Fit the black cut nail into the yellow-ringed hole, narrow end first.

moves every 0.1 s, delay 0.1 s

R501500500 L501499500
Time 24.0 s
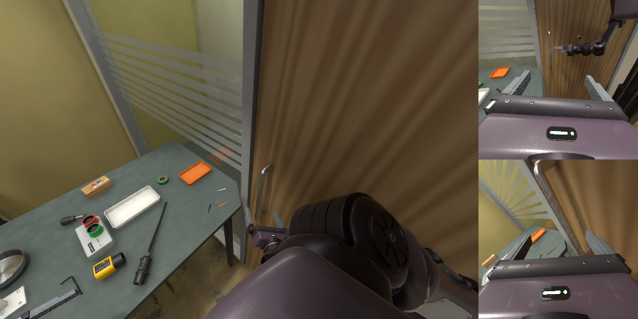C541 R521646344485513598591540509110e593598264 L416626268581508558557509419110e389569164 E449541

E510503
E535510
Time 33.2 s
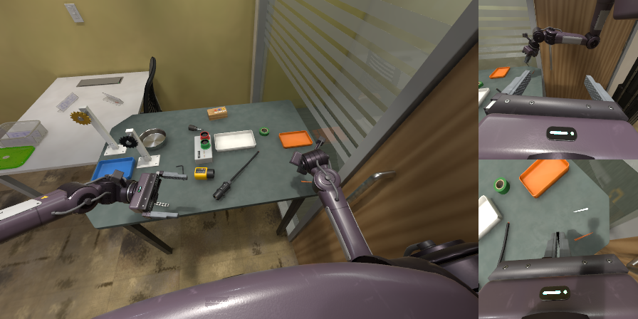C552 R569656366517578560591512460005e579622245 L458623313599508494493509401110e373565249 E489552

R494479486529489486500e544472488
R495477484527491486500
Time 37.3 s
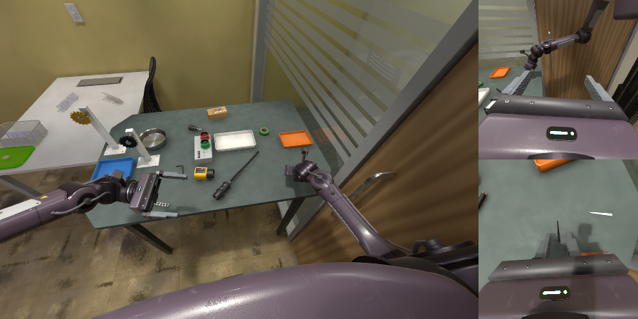C552 R568683373508582556599500486029e588618257 L458622313599508494493509401110e373565249 E489552

R500505499
R500505499500499500500
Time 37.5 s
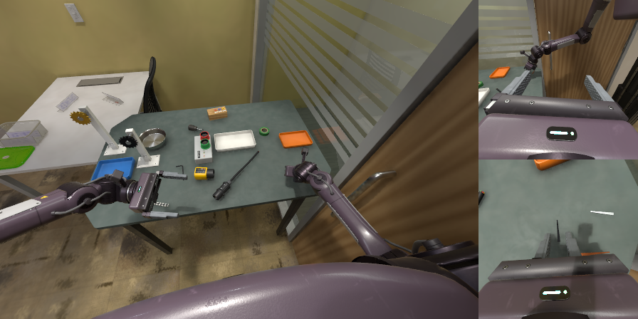C552 R568685373508582556599500486029e587618258 L458622313599508494493509401110e373565249 E489552

R500504499
R500502499
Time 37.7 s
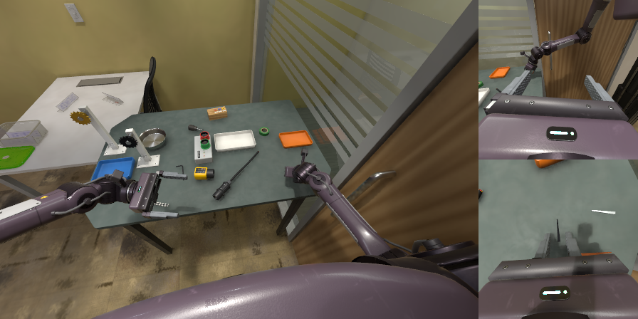C552 R568686373508582556599500486029e587618258 L458622313599508494493509401110e373565249 E489552

R500502499
R500502499
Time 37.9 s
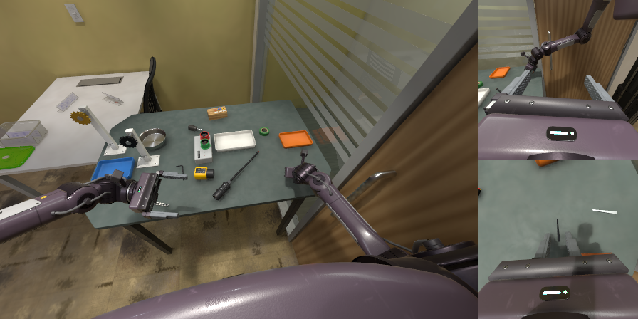C552 R568686373508582556599500487029e587618258 L458622313599508494493509401110e373565249 E489552

R501503499
R501504499
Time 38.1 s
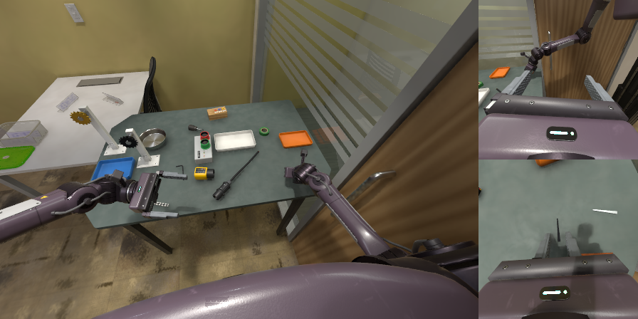C552 R568686374508582557599500487029e587618259 L458622313599508494493509401110e373565249 E489552

R500500500500500500500
R501500499
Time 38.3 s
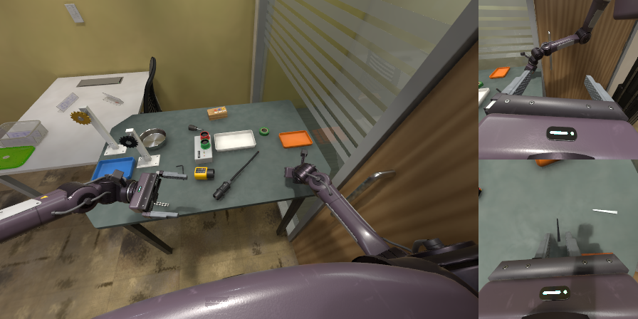C552 R568687374508582557599500487029e588618259 L458622313599508494493509401110e373565250 E489552

R501500499
hold
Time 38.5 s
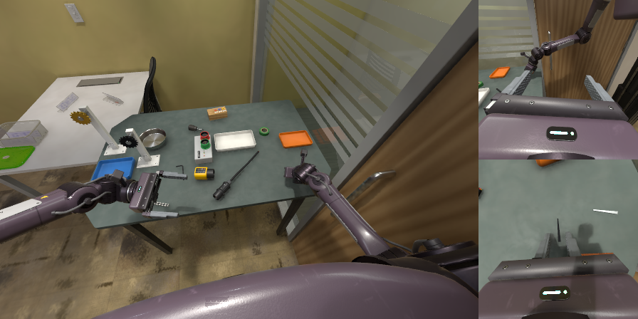C552 R568686374507582557599500487029e588618258 L458622313599508494493509401110e373565249 E489552

hold
hold
R501500499500500500471
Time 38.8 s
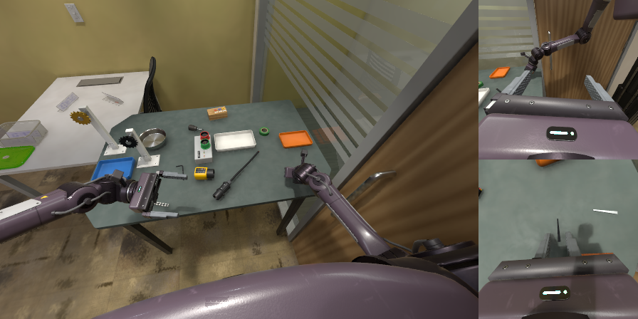C552 R568686374508582557599500487029e588618258 L458622313599508494493509401110e373565249 E489552

hold
hold
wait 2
